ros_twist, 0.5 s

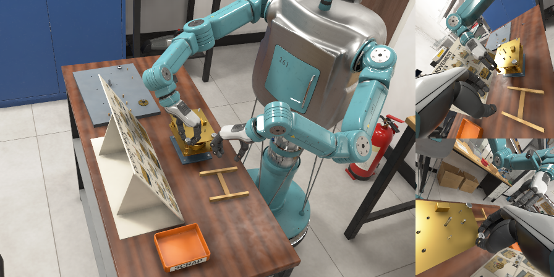R 568 -44 970, -1 5 -100, -28 96 5, 11, tips 16 34 124, 24 61 125, 6 60 125. L 559 123 1031, 0 0 -100, -42 91 0, 33, tips 16 -23 124, 21 -71 126, 4 -71 126. Base. Camera 1267 646 1892, -55 -48 -68, -73 67 12

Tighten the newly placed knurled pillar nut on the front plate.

right_twist: {linear: {x: -0.001, y: -0.001, z: 0.001}, angular: {x: -0.01, y: 0.00, z: -1.18}}
right_gripper: {position: 0.000}
right_thumb: {thumb_x: 0.000, thumb_y: 0.009, thumb_z: -0.002}
right_index: {index_x: -0.001, index_y: -0.004, index_z: 0.000}
right_middle: {middle_x: 0.000, middle_y: -0.002, middle_z: 0.000}
left_twist: {linear: {x: 0.000, y: 0.000, z: 0.000}, angular: {x: 0.00, y: 0.00, z: 0.00}}
left_gripper: {position: 0.034}
left_thumb: {thumb_x: 0.000, thumb_y: 0.000, thumb_z: 0.000}
left_index: {index_x: 0.000, index_y: 0.000, index_z: 0.000}
left_middle: {middle_x: 0.000, middle_y: 0.000, middle_z: 0.000}
cmd_vel: {linear: {x: 0.000, y: 0.000}, angular: {z: 0.000}}
